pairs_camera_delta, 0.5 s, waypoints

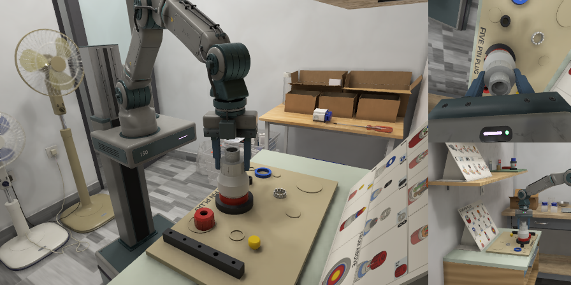R 42 49 596, 7 93 37, 97 3 -24, 55. Camera 394, -6 -92 -38

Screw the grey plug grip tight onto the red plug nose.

position x=+0 y=-1 z=+0 rotation rx=+3.7 ry=+58.5 rz=+23.8 grip=-12
